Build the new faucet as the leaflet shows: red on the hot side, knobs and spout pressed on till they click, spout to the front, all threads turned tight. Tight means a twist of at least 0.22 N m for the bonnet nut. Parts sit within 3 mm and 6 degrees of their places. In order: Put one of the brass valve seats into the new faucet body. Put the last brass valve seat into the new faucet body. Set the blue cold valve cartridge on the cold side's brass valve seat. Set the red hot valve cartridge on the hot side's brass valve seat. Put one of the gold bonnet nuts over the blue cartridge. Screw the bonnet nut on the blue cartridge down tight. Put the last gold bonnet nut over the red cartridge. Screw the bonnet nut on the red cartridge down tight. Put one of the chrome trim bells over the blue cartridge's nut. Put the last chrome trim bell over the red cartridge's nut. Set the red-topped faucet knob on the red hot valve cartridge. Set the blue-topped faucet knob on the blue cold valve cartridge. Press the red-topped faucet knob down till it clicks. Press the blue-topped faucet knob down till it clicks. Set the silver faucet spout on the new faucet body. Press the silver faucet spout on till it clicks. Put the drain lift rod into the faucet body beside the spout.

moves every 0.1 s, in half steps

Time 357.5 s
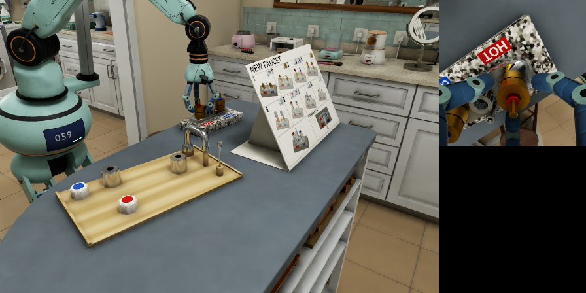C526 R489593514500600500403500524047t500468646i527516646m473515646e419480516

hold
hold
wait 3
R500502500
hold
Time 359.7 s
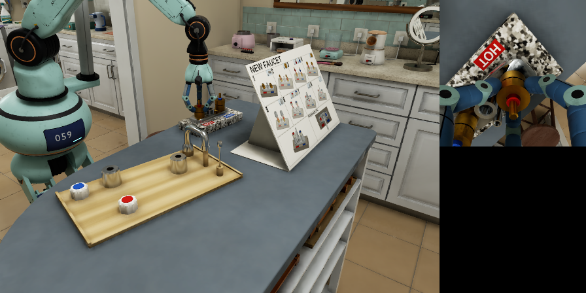C526 R489593514500600500415499553030t500477646i521511646m480512646e419480516

R500498500498604499500t500506498i491496496m508494496
R500500500500606500500i489496496m509493496
R500498500500606500500
R500498500500606500500t500507497
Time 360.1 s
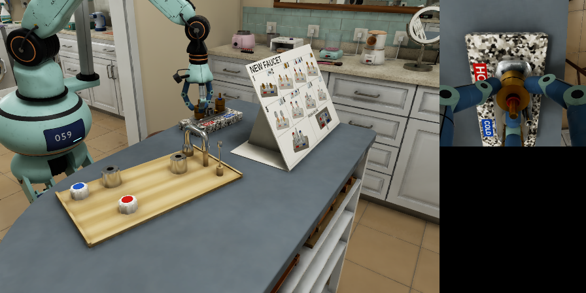C526 R489593514500600500480500598030t500477646i521511646m480512646e419480516

R500500500498604499500
R500498500498606499500
R502498501500606500500
R502498501500606500500
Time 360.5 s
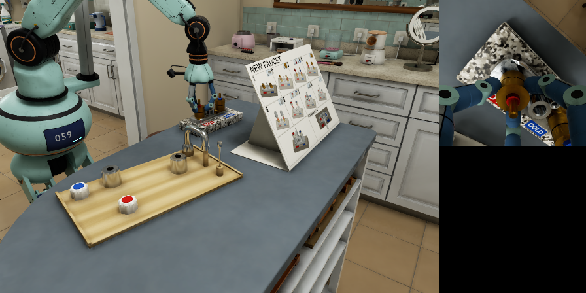C526 R489593514500600500556500583030t500477646i521511646m481512646e419480516

R500498500500608500500
R500498500500608500500
R500500500498606499500t500505498i493499497m504494497
R500500500498606499500i492500497
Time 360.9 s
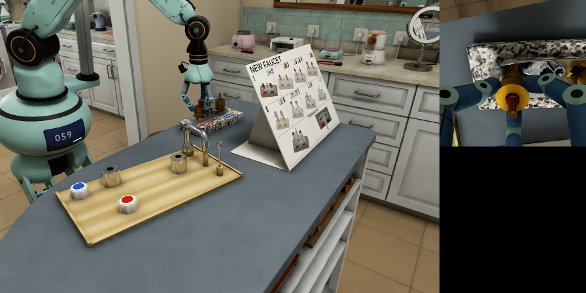C526 R489593514500600500599500516031t500476646i521510646m481513646e419480516

R500498500500606500500i491501497m503493498
R500500500500606500500t500507498i490500497m505491497
R500500500500606500500t500508497i491496496m508493496
R500500500500608500500t500505498i494498498m505495498
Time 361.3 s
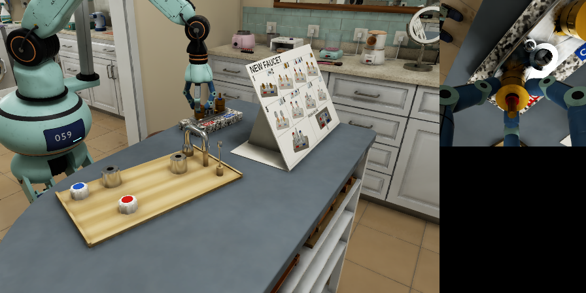C526 R489593514500600500580500440030t500477646i519512646m479510646e418480516

R500500500498606499500t500506498i494497498m506496498
R500500500498606499500t500505498i494499498
R500500500500606500500t500506498i493499498m505492497
R500500500500606500500t500506497i492497497m507493496
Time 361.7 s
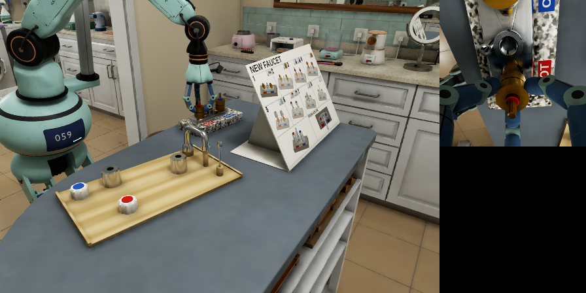C526 R489593514500600500511500401031t500476646i520511646m480512646e419480516

R500500500500606500500
R500500500500582500500t500507497i491497496m509493495
R500498500500540500500t500507498i491496496
Rm508491496
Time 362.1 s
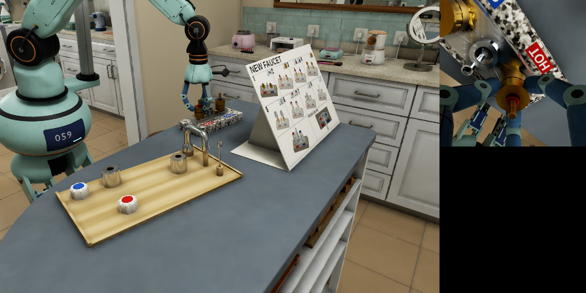C526 R489593514500600501465501406030t500477646i521510646m480512646e418480516

Ri489499496
Rm507490496
hold
Rt500506498i492499497m506493497
Rt500502499i497500499m502498499
Rt500499500i501500500m499501500
Rt500497500i503501500m497502500
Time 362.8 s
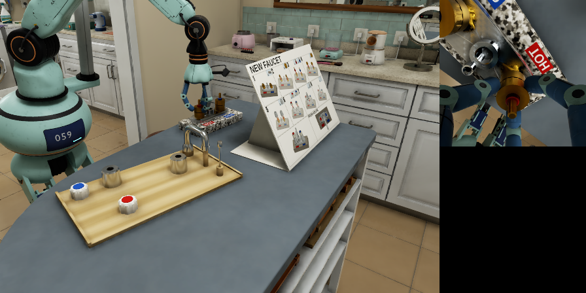C526 R489593514500600501465501406033t500476646i522511646m479513647e418480516

R500500500t500496500i504502500m496502500
hold
Rt500497500i502502500
Ri501502500m498500500
hold
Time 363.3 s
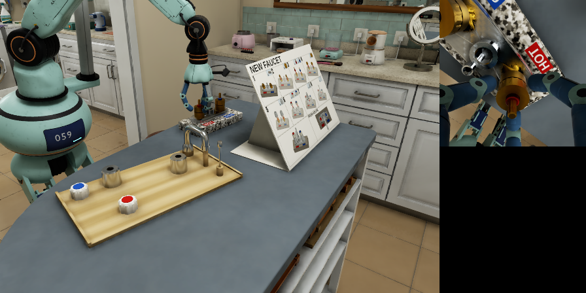C526 R489593514500600501465501406042t500471646i525513646m475515647e418480516

R500500500500488500500t500499500i501502500
R500500500500474500500
R500500500500468500500
R500500500500470500500
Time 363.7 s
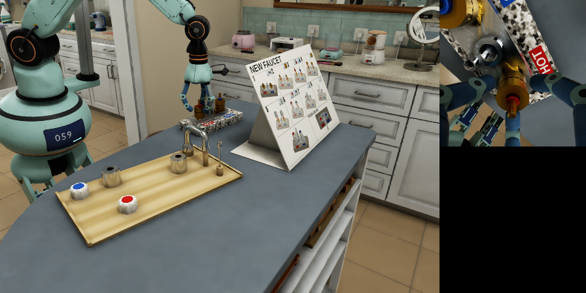C526 R489593514500600501480501402044t500470646i526515646m474515647e418480516

R500500500500482500500
hold
hold
R498502499t500505500i496498500m504498500
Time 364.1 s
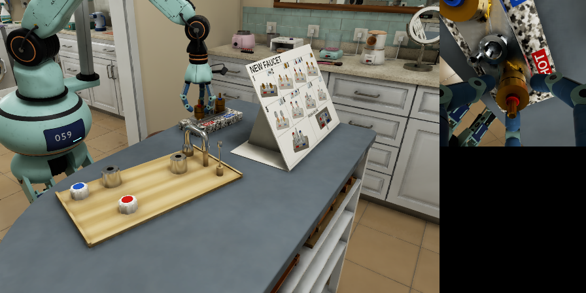C526 R489593514500600500488500401044t500470646i526515646m474515647e418480516

R498504499t500510500i491495500
R498504499t500506500m504498500
Rt500504500i497498500m504497500
Rt500499500i501501500m504497500
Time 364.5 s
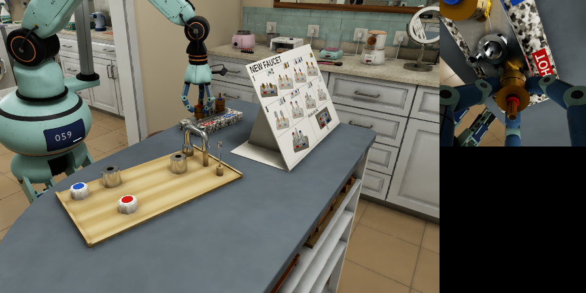C526 R489593514500600500488500401032t500476647i521512647m479512647e418480516

R498500499500502500500t500501500i499499500m502499500
R500500500500514500500t500511496i486492494m511494495
R500500500500528500500t500519491i476486487m520489488
R500500500500536500500t500520491i475486486m521488488
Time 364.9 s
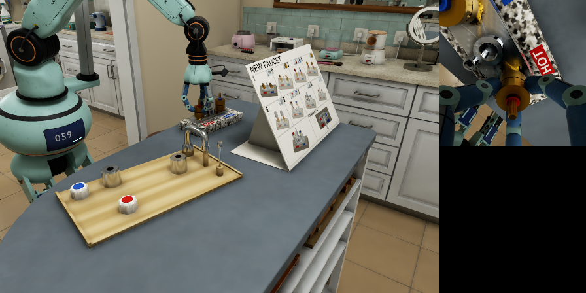C526 R489593514500600501474501404029t500478646i521510646m483512646e418480516

R500500500500538500500t500519491i475487486m520487488
R500498500498538499500t500521489i471487483m521484486
R501498498498538499500t500523488i468487481m522481484
R501498498500536500500t500524487i466487479m522480483
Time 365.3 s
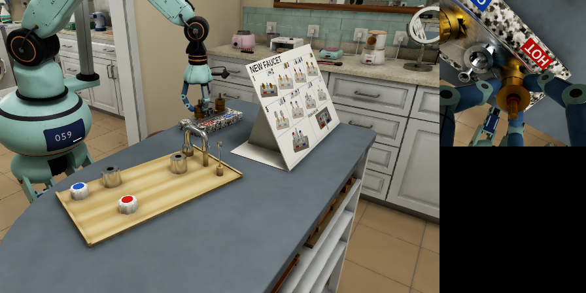C526 R489594514500600500448500415028t500478646i522508646m484513645e418480516

R501498498500534500500
R501498498500522500500i466488479m522479483
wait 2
Rt500518491i473491486m518485488
Rt500506498i490497497m506494497
Rt500499500i501500500m499500500
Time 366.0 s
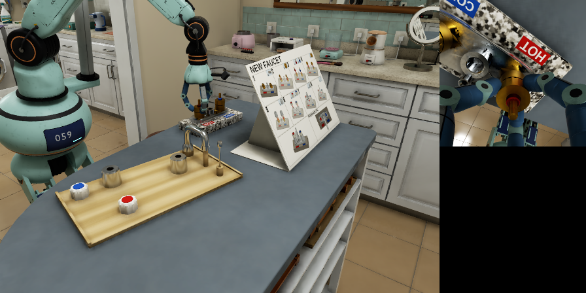C526 R489594514500600500438500421029t500477646i522508646m484514645e418480516

Rt500497500i502502500m497501500
R501500498499502502500t500496500i504503500m496502500
R500500500t500494499i505506499m492502500
Rt500493500i503505500m492501501
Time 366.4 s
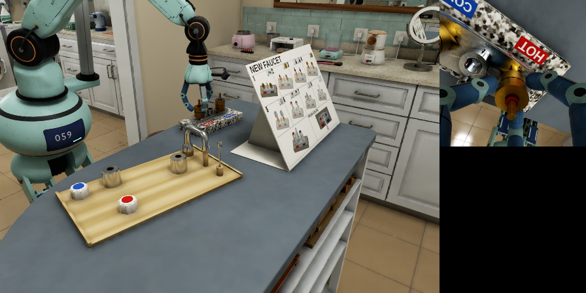C526 R489593514500600500437500422039t500472646i526511646m479516646e419480516

Rt500497500i501504500m494500501
hold
hold
R500464500t500492500i507505500m492504500
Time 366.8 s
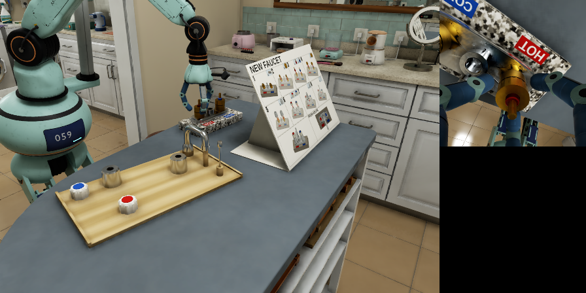C526 R489593514499600500437500422046t500469646i527515646m474516647e419480516

R498432495501500498500
R482432468502502490500
R464452437504502484500i503502500
R455472421503502482500
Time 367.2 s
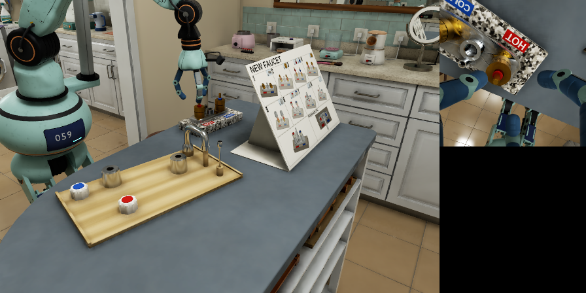C526 R485580507506600501437505423062t500461646i534519646m466520647e408471514

R452486416501502479500
R451496415498500478500
R448500412492498476500
R449504415486498474500
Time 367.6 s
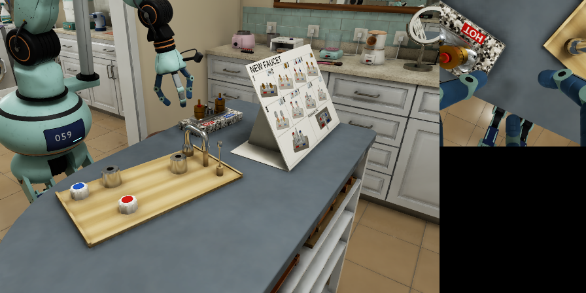C526 R475579488524597500439515422063t500461646i534520646m466520647e395464508

R449508415482498474500
R452510418478498479500
R452512418473498481500
R453514420469500486500
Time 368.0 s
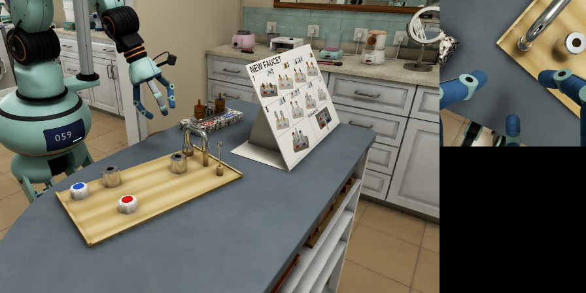C526 R464580469541590485443513419063t500461646i534520646m466520647e386461506

R455516421467500490500
R457518422466498494500
R453520420464500499500
R454522419464502504500
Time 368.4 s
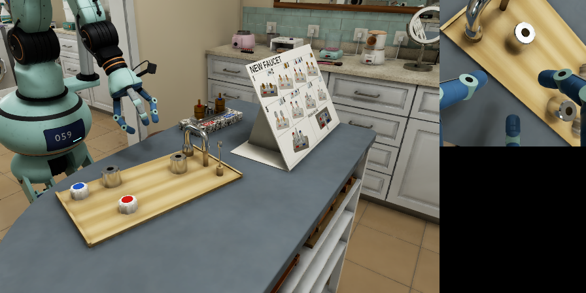C526 R455583451545582464443495418063t500461646i534520646m466520647e386461503

R454524419465504508500
R456526419466506511500
R459528423471506510500
R467532439479506509500
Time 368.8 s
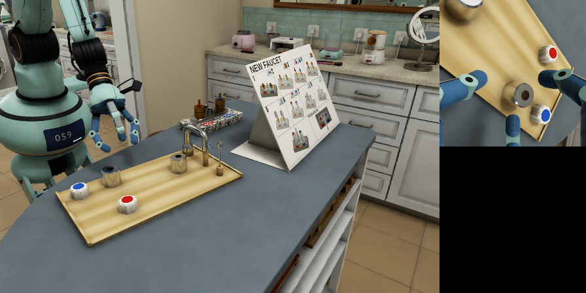C526 R444589433538573443441472424063t500461646i534520646m466520647e390466495

R478534456486504508500
R491522478
R498508495497502501500
hold
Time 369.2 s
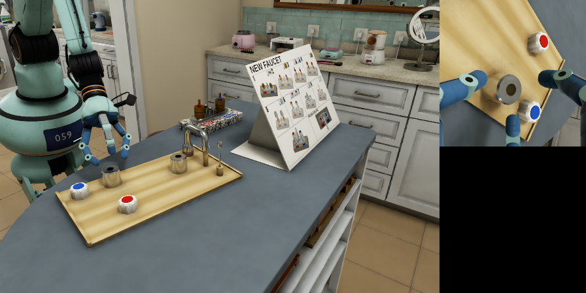C526 R441593426534571438441465427063t500461646i534520646m466520647e394470491

hold
hold
hold
R502512484
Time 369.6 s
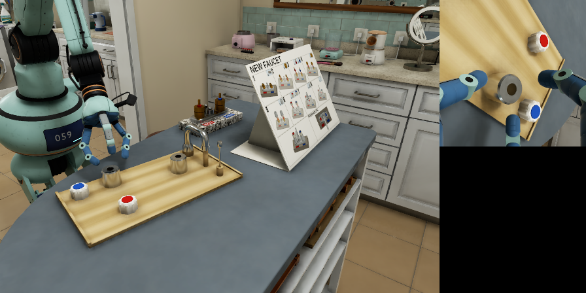C526 R441593426534571438441465427063t500461646i534520646m466520647e394470491

R503524469
R505524470
R508520479
R507514488
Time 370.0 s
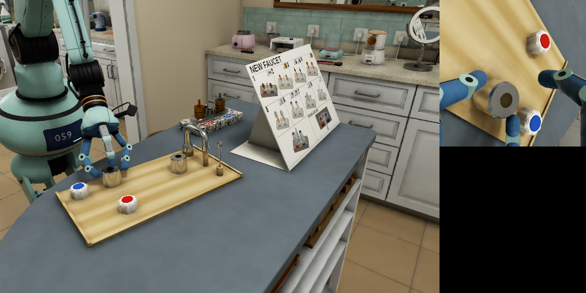C526 R442598421534571438441465427063t500461646i534520646m466520647e397474486

R505510493
hold
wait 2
Rt500509500m506496500
hold
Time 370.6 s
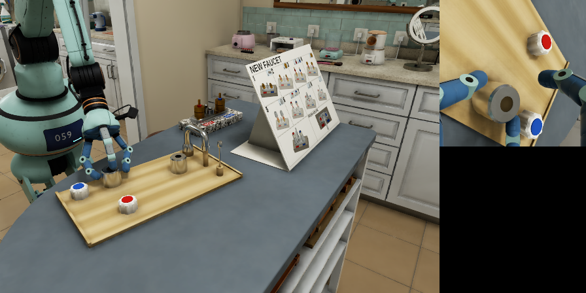C526 R443599420534571438441465428061t500463646i534520646m467519647e398475485

Rm506496500
Rm504498500
Rt500502500m505497500
Rt500503500m507496499
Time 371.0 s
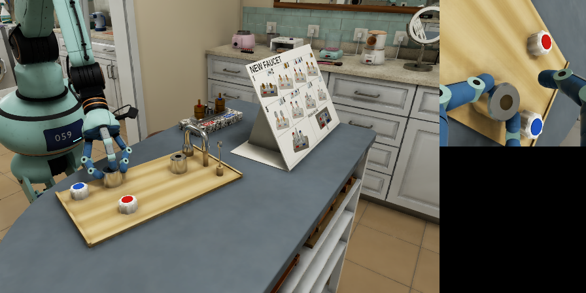C526 R443599420534571438441465428053t500469647i534520646m472517647e398475485

Rt500504500m507495498
Rt500505500m507494498
Rm506493497
Rt500506498m505491497
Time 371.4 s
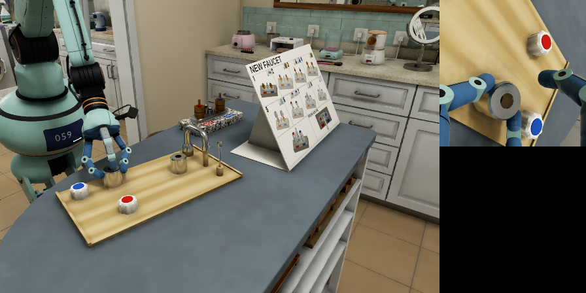C526 R443599420534571438441465427051t500469648i534520646m475516647e397475485

hold
hold
R508476514500496500500
R518452532501490498500
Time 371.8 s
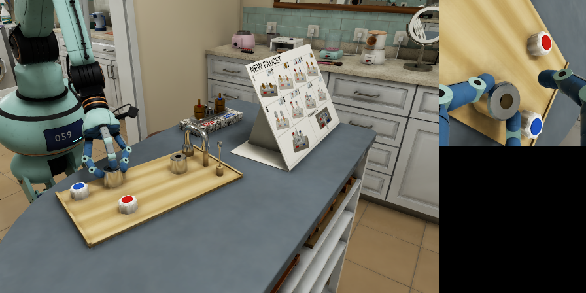C526 R443597421535571438442465427051t500469647i534520646m474516647e397474486

R530452556503482497500
R540466575504476495500
R546472581506472496500
R548474584506468496500
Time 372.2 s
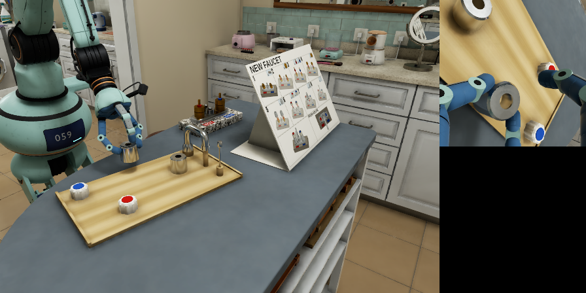C526 R452588436546571447454468417051t500469647i534520646m474516647e392467495

R547476586507466494500
R546476583507468494500
R547476586506466496500
R549478587506464496500
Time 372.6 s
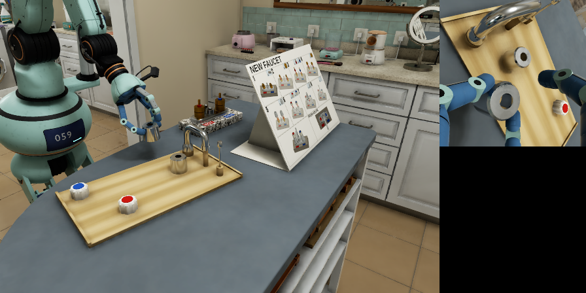C526 R463583455560571463475473407051t500469647i534520646m474515647e389463502

R548480584506464496500
R549478585505464498500
R549478585503462499500
R548480584503462499500
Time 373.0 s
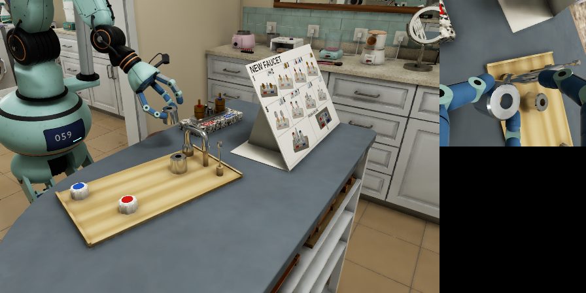C526 R473578474568571481500475403051t500469647i534520646m474515647e388461506

R547482586502464501500
R549484585500464500500
R549484585498464499500
R551484587497464501500
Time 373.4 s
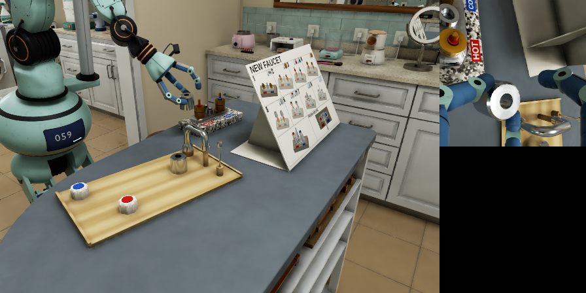C526 R484574493571571499525474407051t500469647i534520646m474515647e389461510

R549486587496464500500
R550486589494466500500
R550488589494468498500
R549490587494470498500
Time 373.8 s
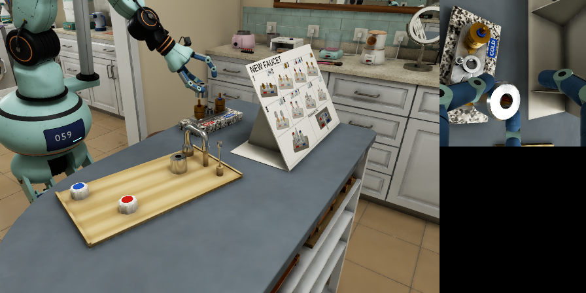C526 R495571513569571513547469417051t500469647i534520646m474515647e394463513

R549494585494472498500
R548500584495474496500
R537512567497480497500
R526522546498486499500
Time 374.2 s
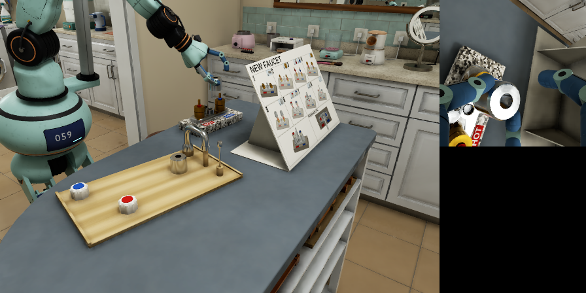C526 R505571531567571523561465429051t500469647i534520646m474515647e401466517

R513516522
R504504506
hold
hold
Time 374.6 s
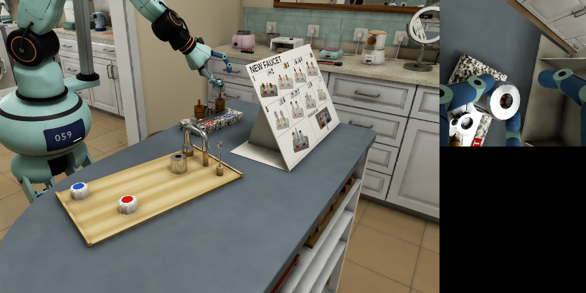C526 R507573534566571524563465431051t500469647i534520646m474515647e404468518

R507502494503498499500
R511506489505500498500
R507524492
R503538497
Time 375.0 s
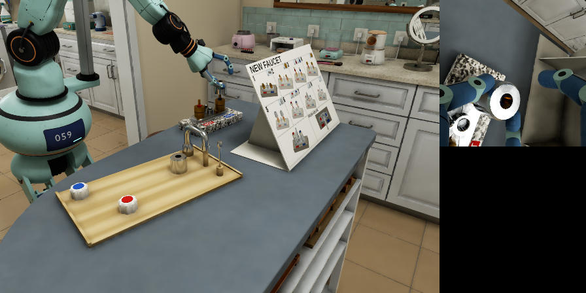C526 R508575532567570526563466430051t500469647i534520646m474515647e406469517

R500546500
R500544500
R498540499
R498534499
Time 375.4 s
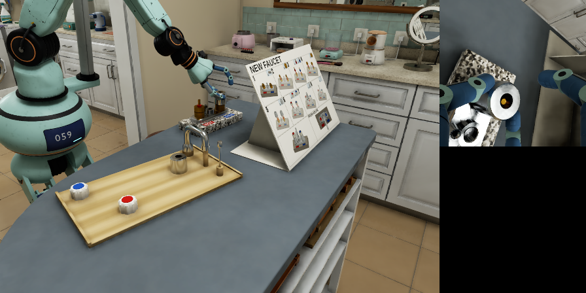C526 R508585532567570526563466430051t500469647i534520646m474515647e412474516

R500526500
R500518500
R500510500
R500506500
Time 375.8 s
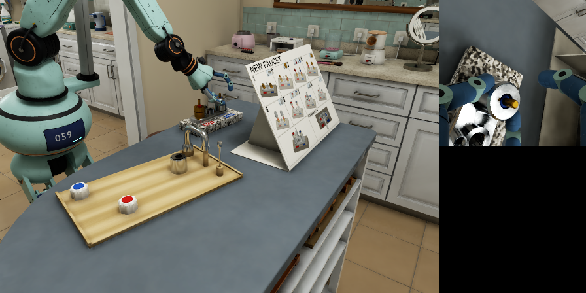C526 R508590532567570526563466430051t500469647i534520646m474515647e415476516

R500504500
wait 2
Rt500501500m500499500
Rt500499500m500499500
Rt500498500i502501500m498501500
Rt500496500i504502500m497501500
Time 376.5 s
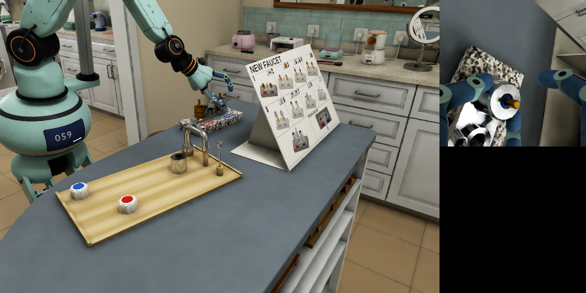C526 R508590532567570526563466430054t500467647i535520646m473517647e415477516

Rt500491499i505503500m492504499
Ri501501500
Rt500496500i497499500m495502500
Ri496498500
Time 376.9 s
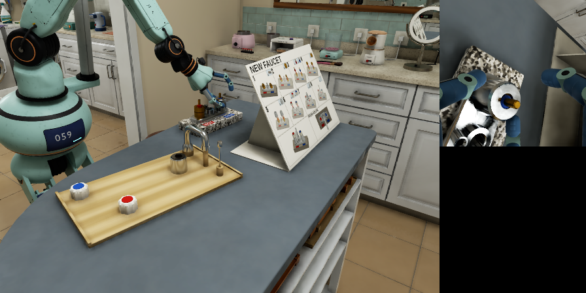C526 R508590532567570526563466430066t500459647i536521646m466520646e415477516

Rt500501500
hold
Rm501500500
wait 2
R492466493
R482436478500504500500
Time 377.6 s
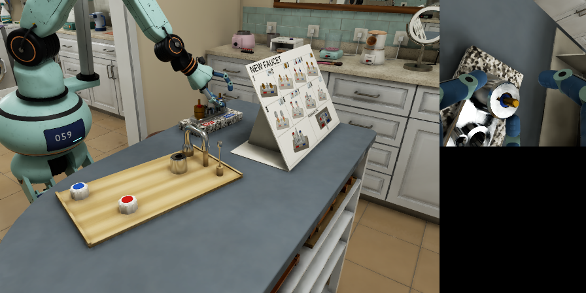C526 R508587532567570526563466430064t500460647i534520646m466520647e413475516

R471440451501512498500
R464460425501518498500
R460478412500524500500
R459488410500526500500
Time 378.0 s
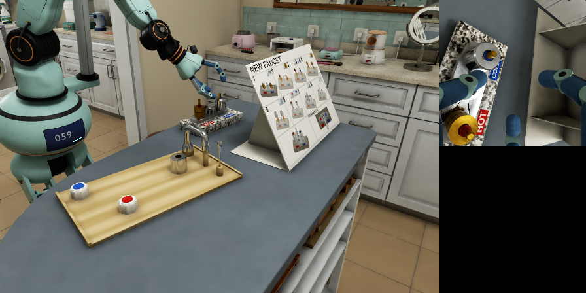C526 R500578517570569517553466422063t500460647i534520646m466520647e401467512

R460494408500526500500
R460498408499528502500
R460502406499530502500
R460506406499530502500
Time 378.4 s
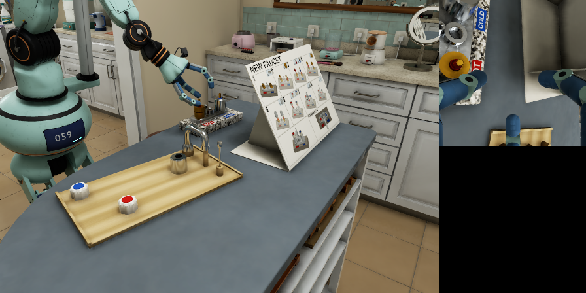C526 R491577496572569503536466413063t500460647i534520646m466520647e395464508

R463508405499530502500
R463512405499530502500
R467514406497530501500
R469518405497530501500
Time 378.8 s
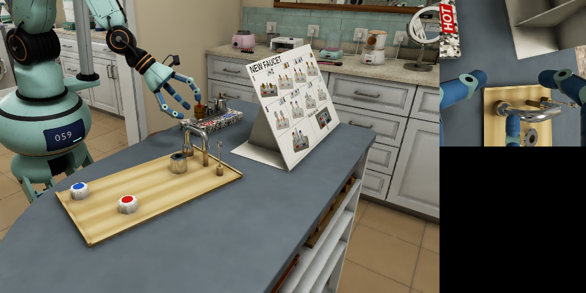C526 R482580475570570487516466407063t500460647i534520646m466520647e394465504

R472522404497528501500
R476524404497526503500
R483530404497526503500
R489536410499524502500
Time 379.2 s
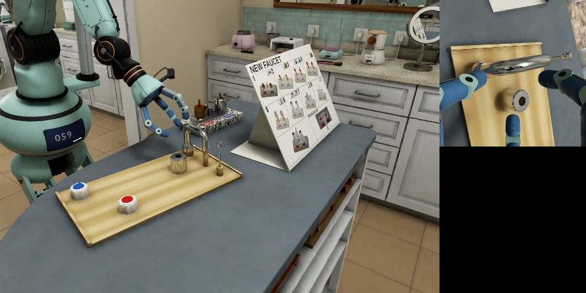C526 R477585453565571473498466406063t500460647i534520646m466520647e396469497

R499542429499516502500
R506542449497510501500
R505526474
R503508493
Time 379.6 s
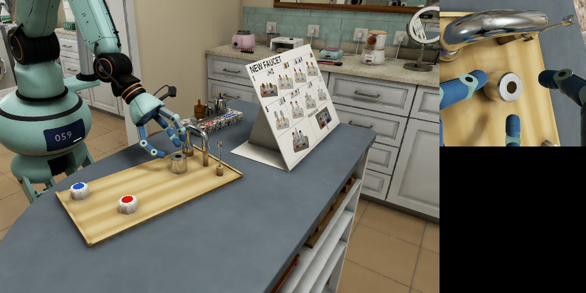C526 R477593442562571467490465407063t500460647i534520646m466520647e401475490

hold
R499500502500502500500
hold
R500500500
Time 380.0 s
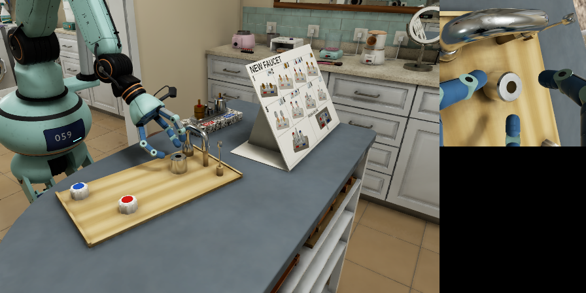C526 R477593442562571466490465407063t500460647i534520646m466520647e402475490

R503500497
R511510487
R520520480
R522522482
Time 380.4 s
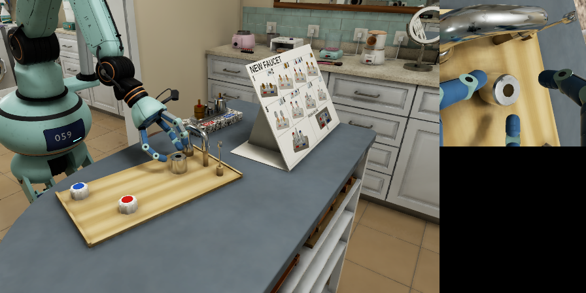C526 R479595439562571466490465407063t500460647i534520646m466520647e404478488

R517520489
R513514494
R510508495
R505504498
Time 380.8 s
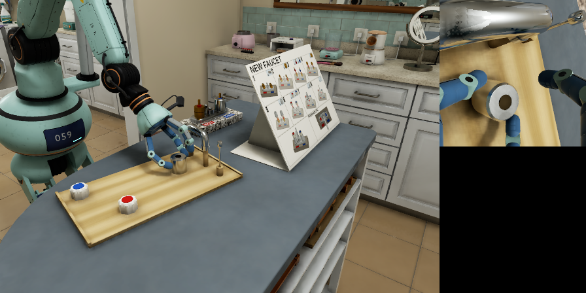C526 R482599437562571466490465407063t500460647i534520646m466520647e406481486

R500502500
hold
hold
Rt500510500m506496500
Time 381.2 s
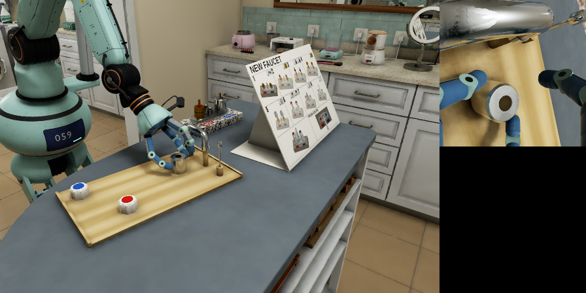C526 R482599437562571466490465407063t500461647i534520646m466520647e407481486

hold
Rm506496500
Rm505497500
Rt500503499m507496499
